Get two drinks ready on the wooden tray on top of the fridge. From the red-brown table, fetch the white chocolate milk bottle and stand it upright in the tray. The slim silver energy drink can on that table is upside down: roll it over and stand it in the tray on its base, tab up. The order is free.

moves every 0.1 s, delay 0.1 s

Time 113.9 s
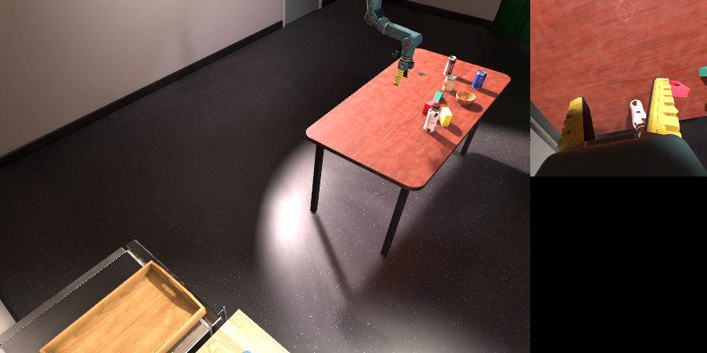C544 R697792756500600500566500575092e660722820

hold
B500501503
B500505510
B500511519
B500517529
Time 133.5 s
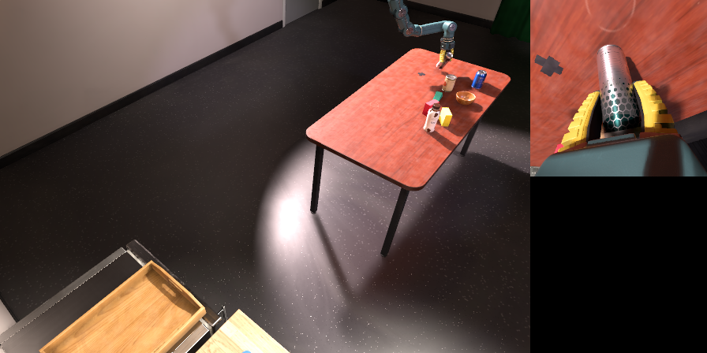C544 R821833895508598480594500535048e742778906

R489502511517504506500
R489503511517503506500
R489505510517503506500
R489506510517503505500
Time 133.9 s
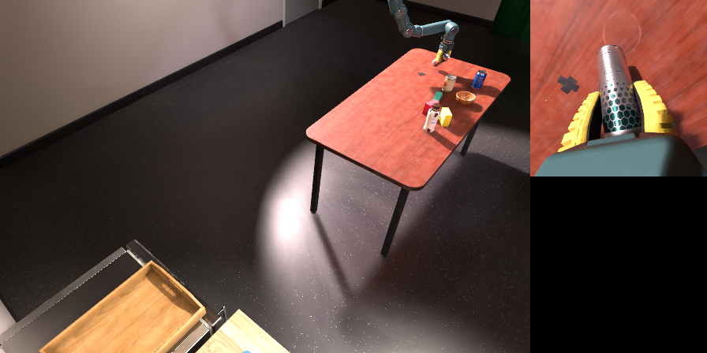C544 R816834900499600505595500530048e742778903

R489507511517504505500
R489508511517504505500
R490508510517503504500
R490509510517503504500
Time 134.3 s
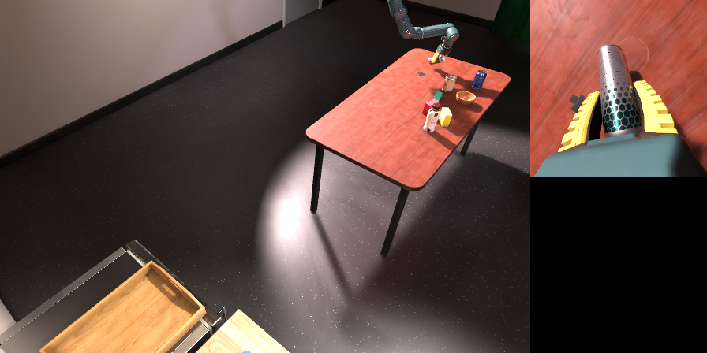C544 R811838905492595530597500525048e741779899

R489510510517503504500
R489510510517503504500
R489510510517504504500
R490510510517504503500
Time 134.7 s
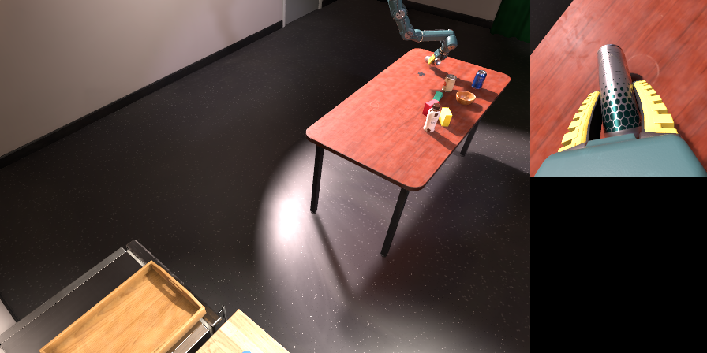C544 R806842910489583554598500520048e741779896

R490512509517503503500e503501492
R491514508515503502500
R495513505509502501500
R498510502
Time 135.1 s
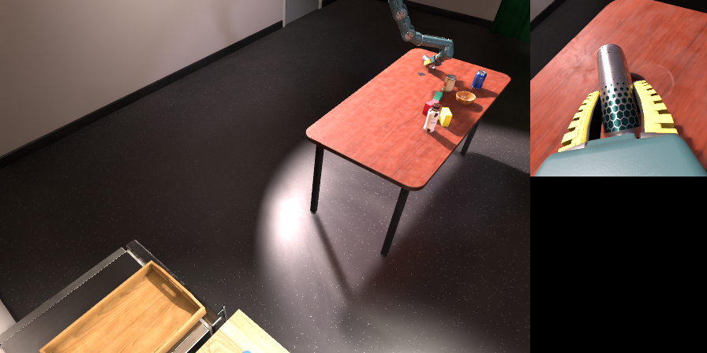C544 R802848914489566574599500515048e742779892

R501507500
R500504500500500500500
hold
hold
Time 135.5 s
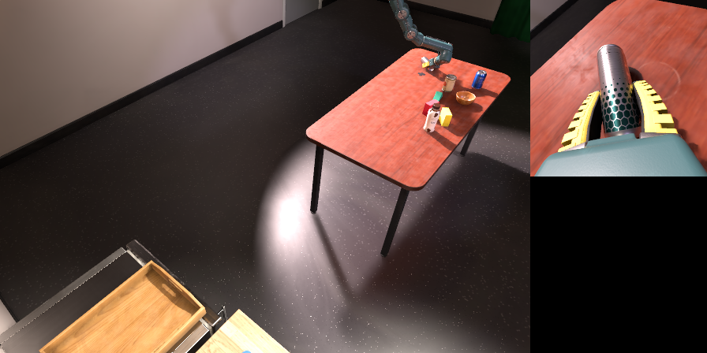C544 R801852914489564576599500515048e745777891

hold
R501501499
R500503500
hold
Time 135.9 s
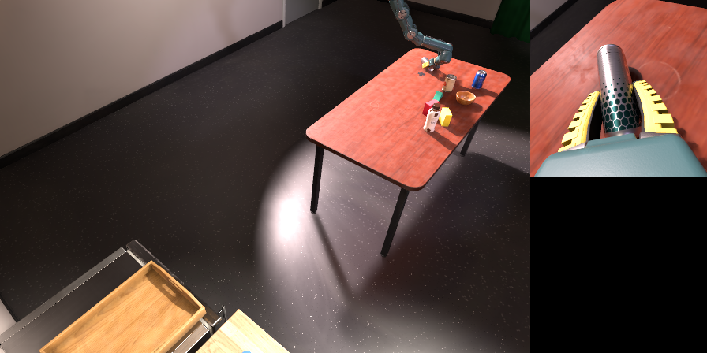C544 R801852914489564576599500514048e745777891

R500500500
hold
hold
R500502500
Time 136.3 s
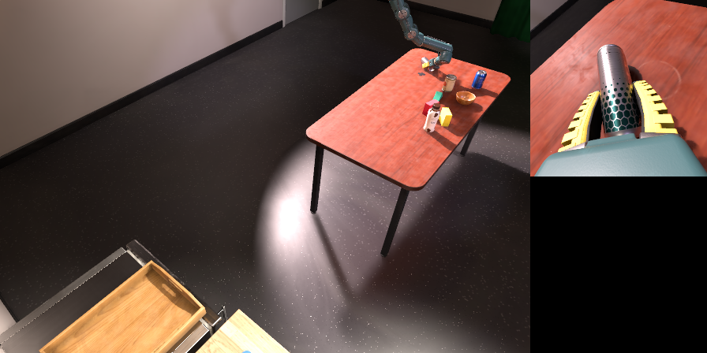C544 R801852914489564576599500514048e745777891

R500503500
hold
hold
R499503500500500500540
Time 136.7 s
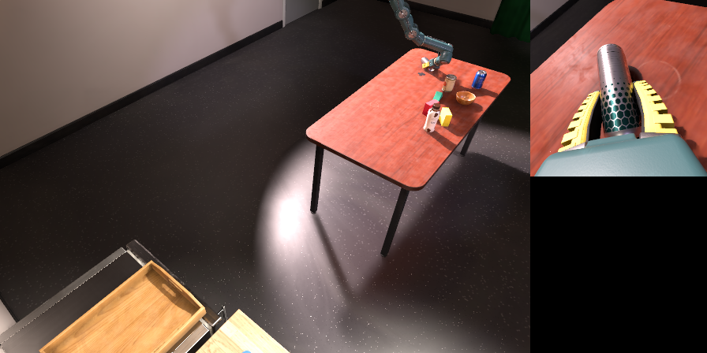C544 R802853914489564576599500515048e746776891

R499503500500500500540
R499502500500500500540
R500500500500500500534
R501500500
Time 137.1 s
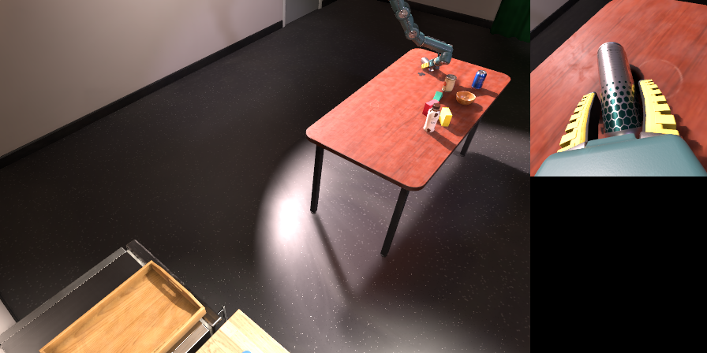C544 R801853914489564576599500515070e747776891

hold
R500500500499500500500
R500498500495500499500
R500495500491500498500
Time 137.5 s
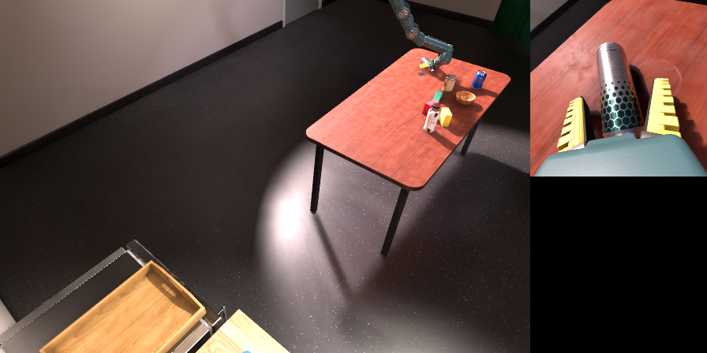C544 R802853914489564576599500515092e747776891

R499494501487500498500
R500494500484500498500
R500496502482500497500
R499499503482500497500
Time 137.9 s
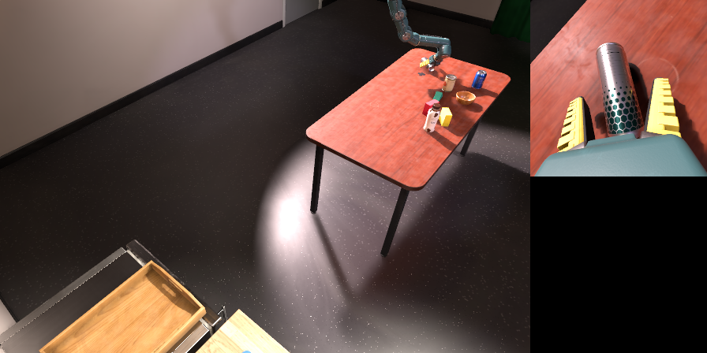C544 R802851914491578562599500515092e737782895

R499501503482500498500
R501500502482500497500
R500500503482500497500
R498502503482500498500
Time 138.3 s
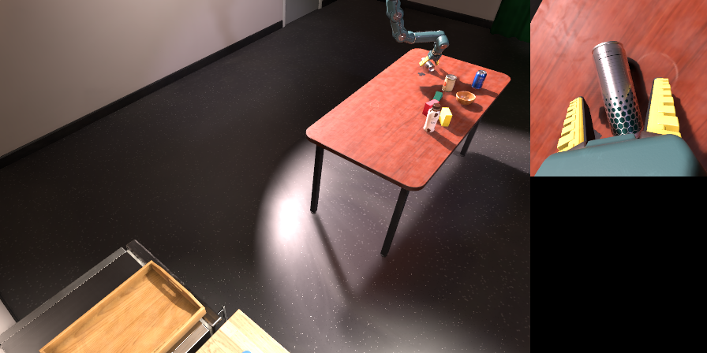C544 R802850915495592538599500515092e730785901

R500501503482500497500
R501500502482500497500
R499500502482500497500
R500500503482500497500
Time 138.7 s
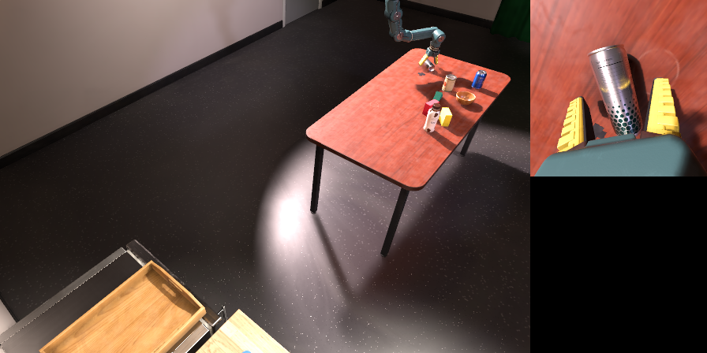C544 R801851916498599511599500514092e728785905

R499501503482500498500
R500500503482500497500
R499500502482500497500
R499500503482500497500
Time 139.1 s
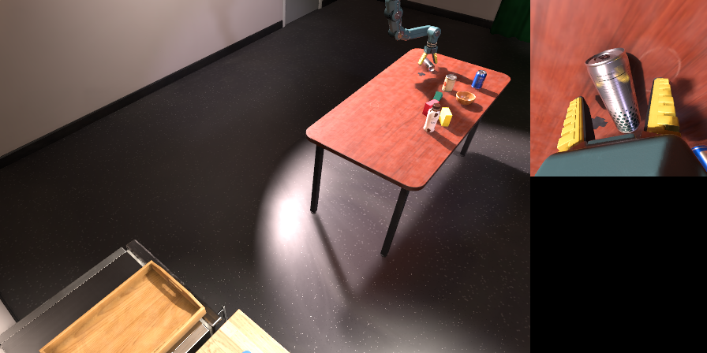C544 R801851918503599483599500514092e728785910

R500500503482500497500
R500499503482500497500
R499500502482500498500
R499500503482500498500
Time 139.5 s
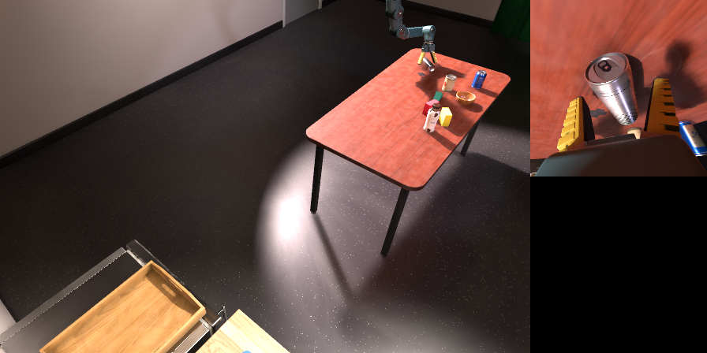C544 R801851919507590456599500514092e730783916

R500499502485500498500
R500499502490500498500
R500500500495500499500
hold
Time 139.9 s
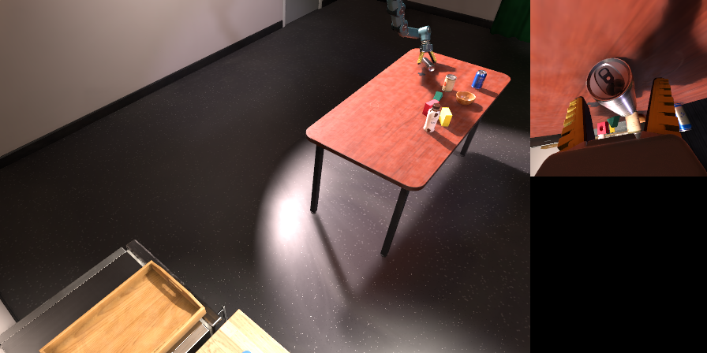C544 R801850920509578438599500514092e735778924

hold
hold
hold
R500503499500499500500
R500505498499499500460
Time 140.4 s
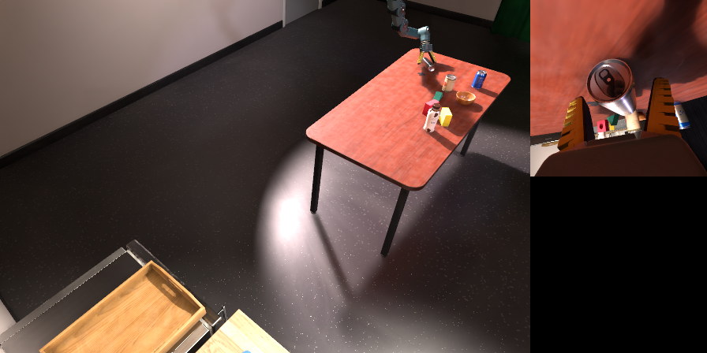C544 R801850920509577437599500514092e735778924

R499503499499500500460
R500500500500500500460
R500500500501500500460
R500500500500500500460
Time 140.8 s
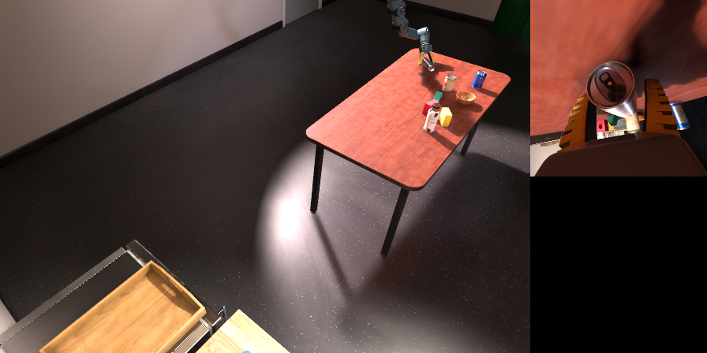C544 R801852919510576436599500515070e735777925

R500500500500500500460
R500500500500500500490
R500501500500500500490
R500499500500500500490
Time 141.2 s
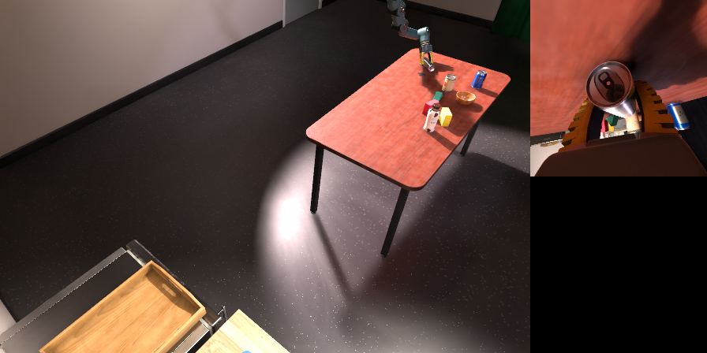C544 R801852919510577436599500515048e735778925

R500492500502500500490
R500482500505500501500
R504472501509503501500
R508467503513506502500
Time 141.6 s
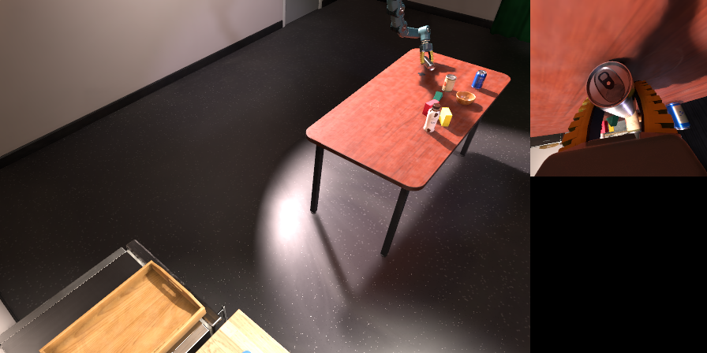C544 R801848919509579440599500515048e733780922

R512469505514508502500
R514474505514509502500
R514476505515509501500
R514476504515509500500
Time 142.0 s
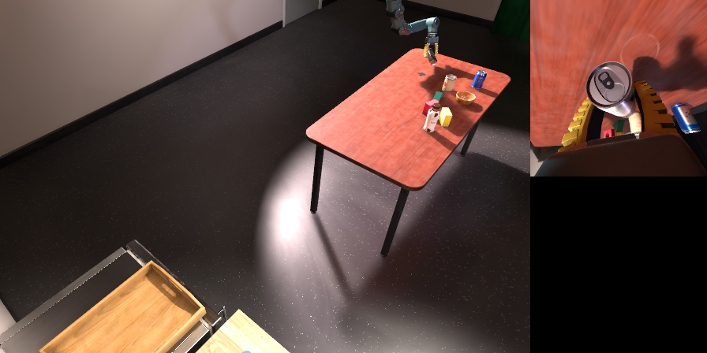C544 R805835921502590457600500504047e735780919

R513477504515509500500
R514477504515509499500
R514476504515509498500
R513476504515509498500
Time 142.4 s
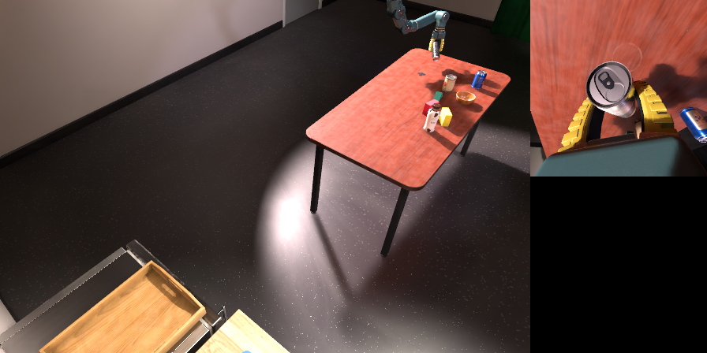C544 R811825923498598480600500490047e740777916

R513476505515509498500
R514476505515509497500
R514476504515509496500
R514476504515509496500
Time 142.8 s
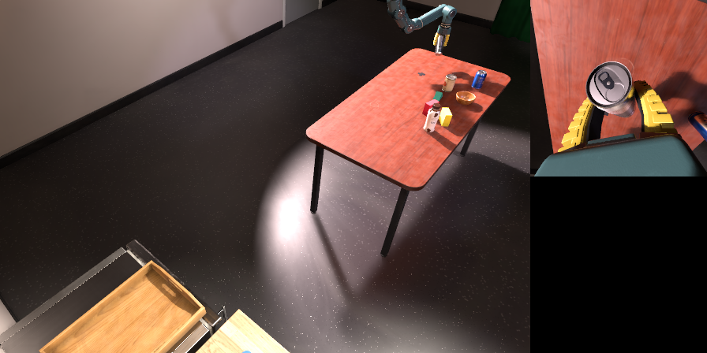C544 R817815925501600503597500476047e744775913

R514477504515509495500
R514477504514509495500
R513476504514509495500
R514476504514509494500
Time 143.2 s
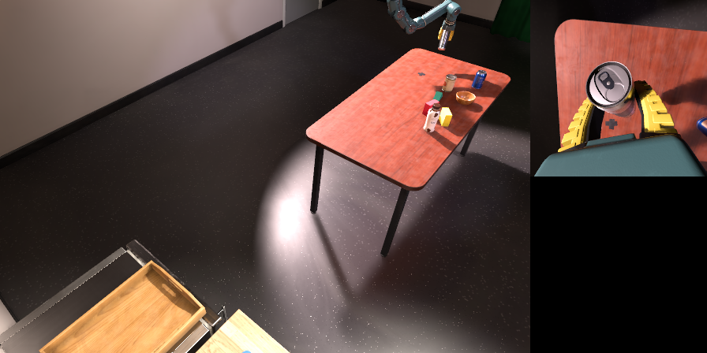C544 R823804927510596525593500463047e746774909

R514476503514509493500
R514476504514509492500
R514476504513509492500
R514476504513509492500
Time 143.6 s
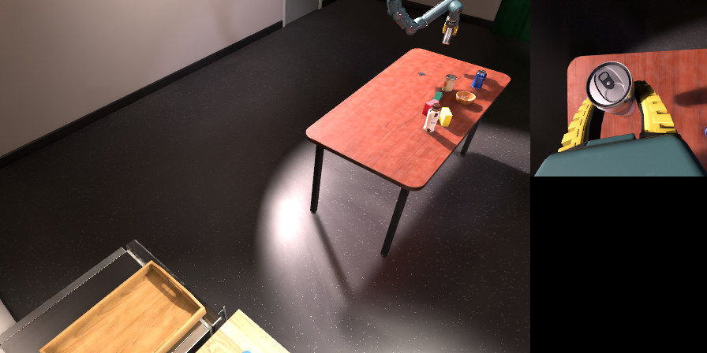C544 R829794928525587543587500450048e746774906

R514476504513509491500
R513477503512508491500
R512479502510507492500
R510483502508506493500
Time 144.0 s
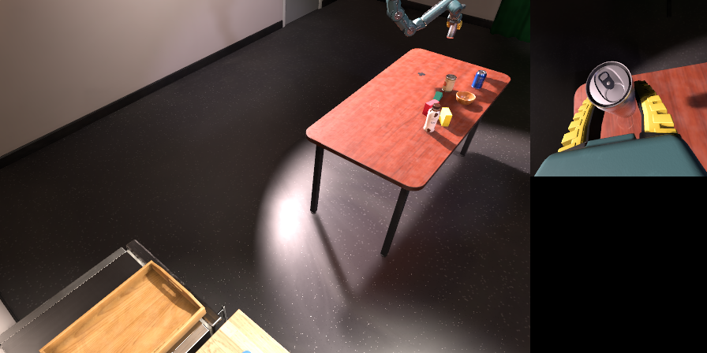C544 R835784930542573554579500439047e744776903

R506489502505504495500
R503493501503503497500
R502496500
R501499500501500500500
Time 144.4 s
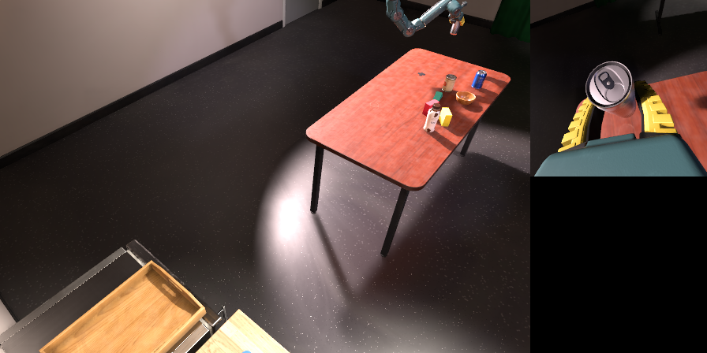C544 R838778931551565557575500434047e742776903

hold
hold
hold
B498498498
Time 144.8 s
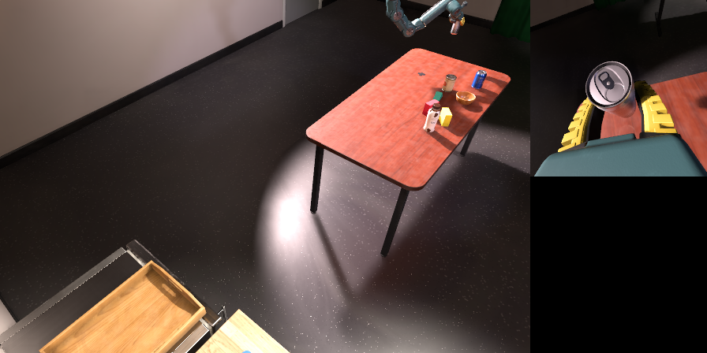C544 R838778931551564557575500434047e742776903

B495496496
B491494493
B487491489
B483488486
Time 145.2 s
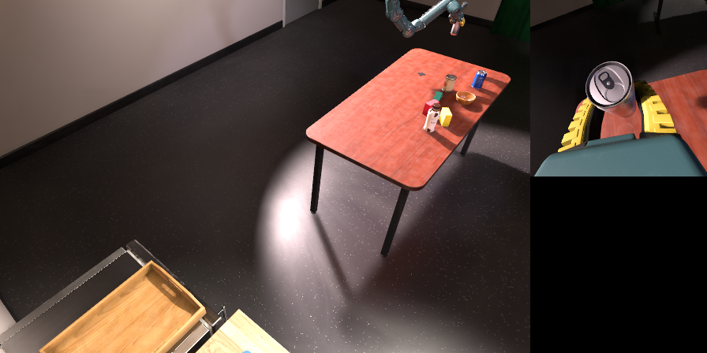C544 R837778927551564557574500433047e741776900

B479486483
B475483480
B472479477
B470476475
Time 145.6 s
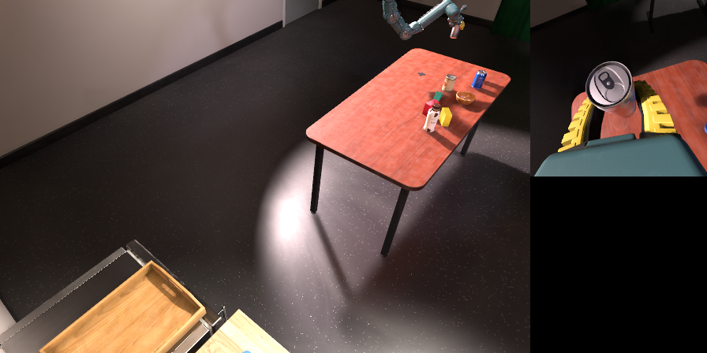C544 R831778912554564554570500429047e734776890

B467474473
B464471470
B461467467
B460464465
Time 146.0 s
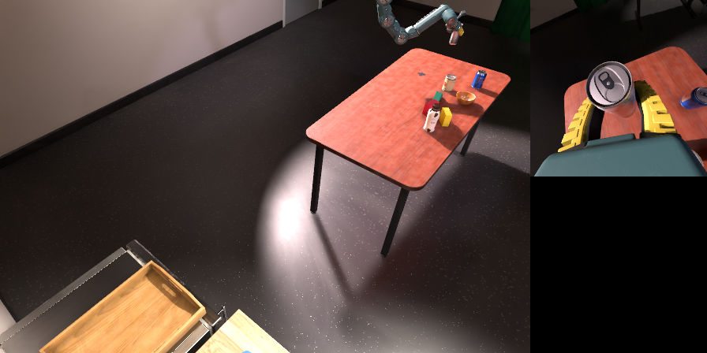C544 R820778886559564549564500423047e721776872

B459460464
B457457462
B456454461
B456450460
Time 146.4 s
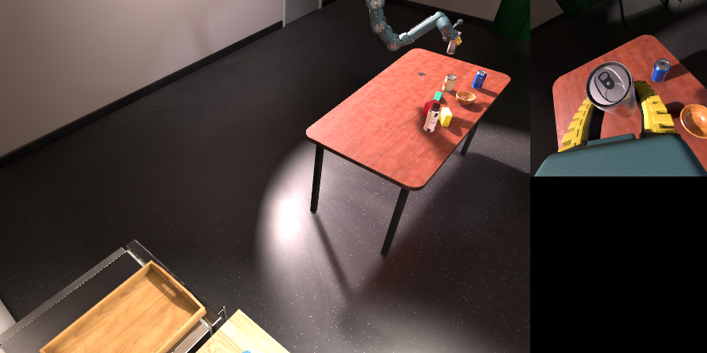C544 R804778851564564542555500417047e704776849

B456447458
B457445457
B458443457
B460440456
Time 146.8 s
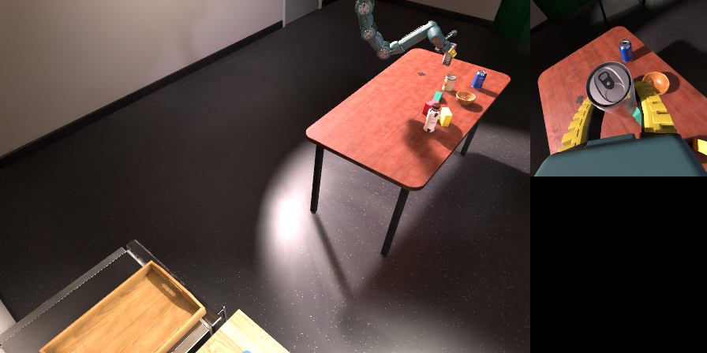C544 R782778810569564534544500410047e682776821

B462438456
B463438456
B466437457
B469436457
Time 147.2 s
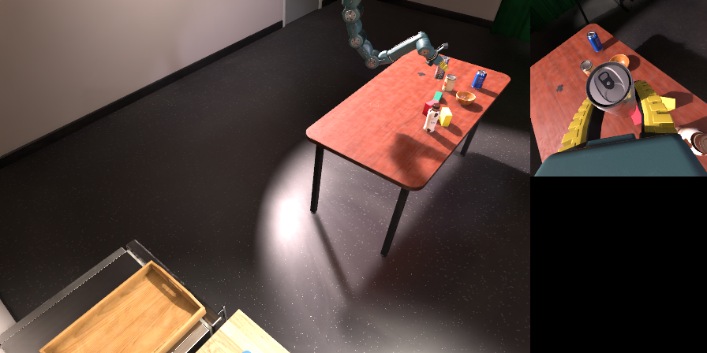C544 R756778767573564524531500405047e659776791

B472437458
B475438459
R501499500 B477439460
B480440461
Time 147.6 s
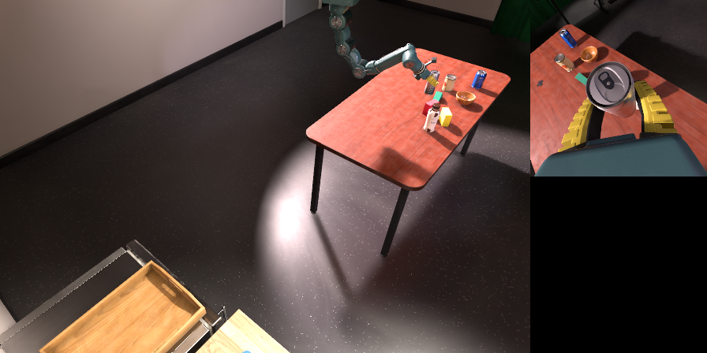C544 R729778726575564514518500402047e636776763

B483443462
B485446464
B488449467
B490452469
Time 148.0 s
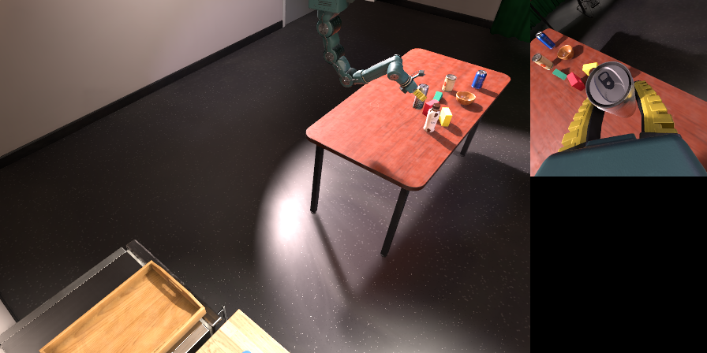C544 R703778692576564505507500400047e615776739

B491456471
B493460473
B496464476
B497468479
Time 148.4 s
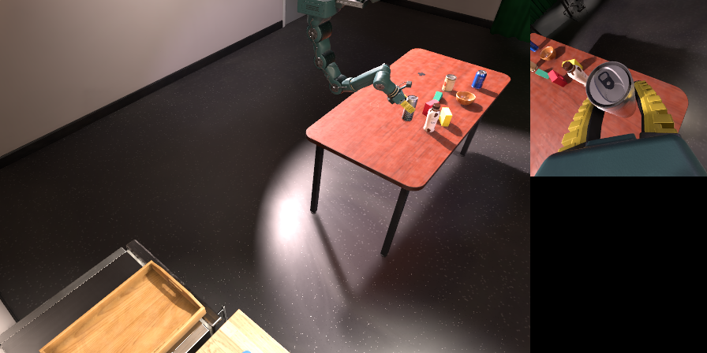C544 R682778666577564498497500400047e599776721

B497472482
B498477485
B499481487
B499486490
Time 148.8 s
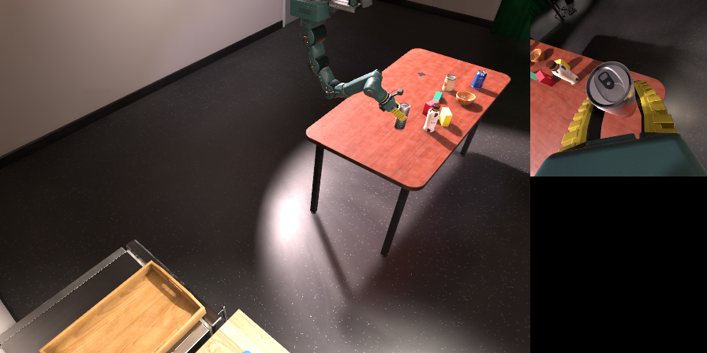C544 R669778649576564494492500400047e589776710

B499491494
B500496497
B500498498
B500495497
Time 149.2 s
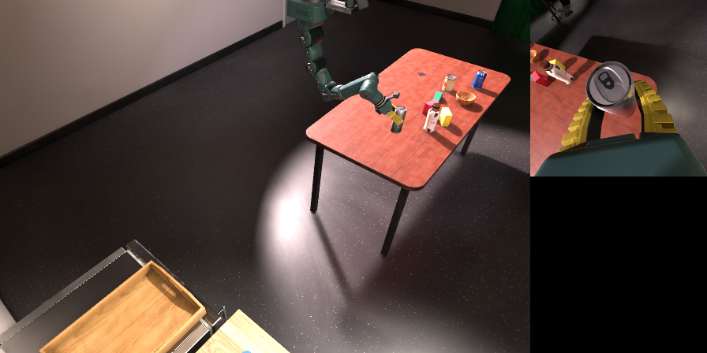C544 R664778644576564492489500401047e586776706

B500491494
B499486490
B499481487
B500476484
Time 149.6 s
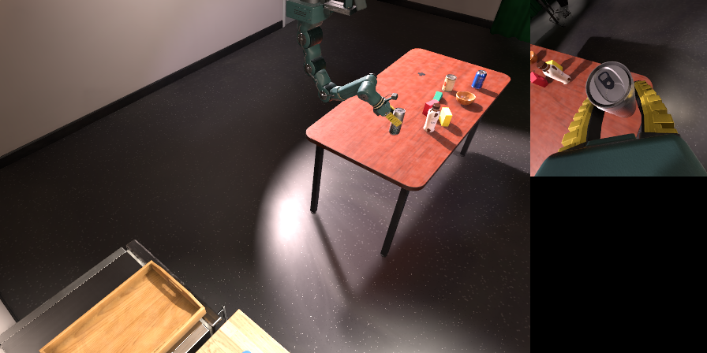C544 R660778640576564491488500401047e583776703

B500472481
B500467478
B501463475
B502459472
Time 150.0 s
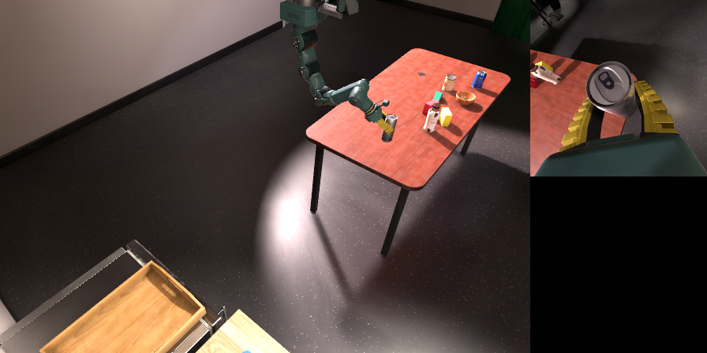C544 R649778627575564487483500401047e573776692

B503455470
B504451468
B505448465
B507444463
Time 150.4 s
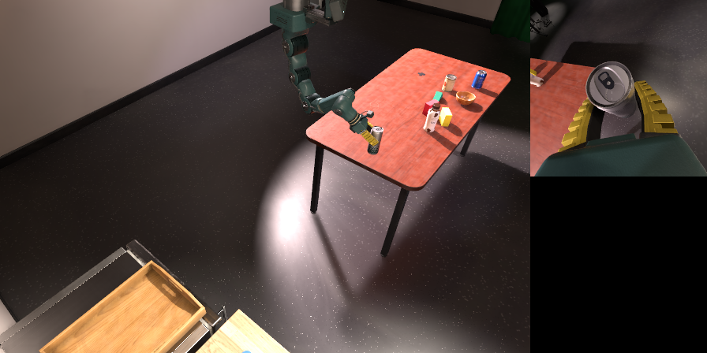C544 R624778601574564479473500404047e556776675

B510441462
B513438460
B514436458
B516435458
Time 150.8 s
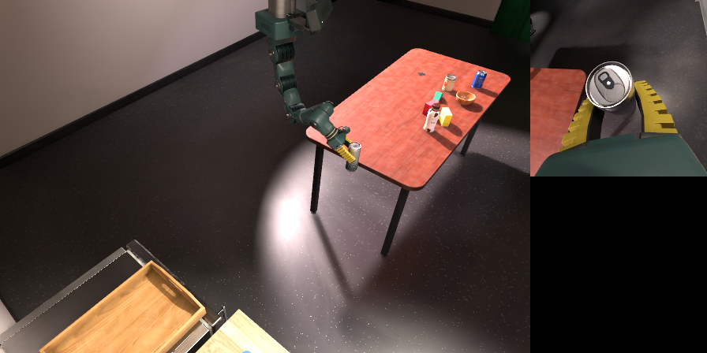C544 R593778571571564471462500408047e535776653

B520434457
B523433456
B525432455
B527433455
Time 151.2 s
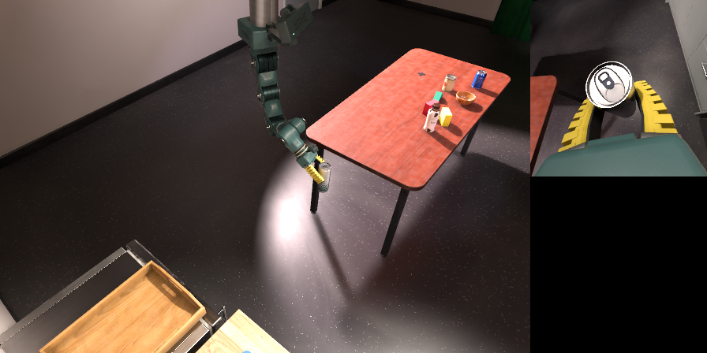C544 R555778539566564461449500414047e509776628

B529434456
B532436456
B534438456
B535440457
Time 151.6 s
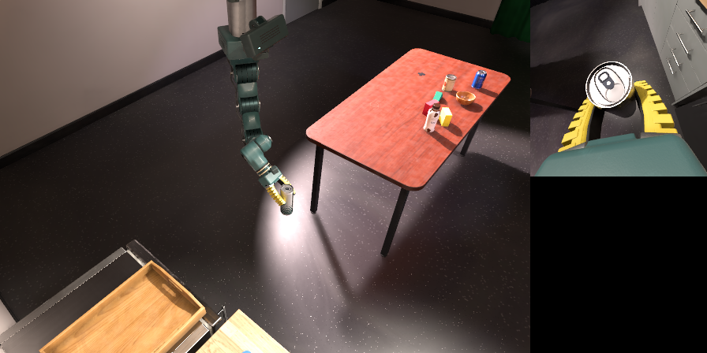C544 R515778508560564453438500422047e482776602

B536443458
B536446459
B537449460
B537452462
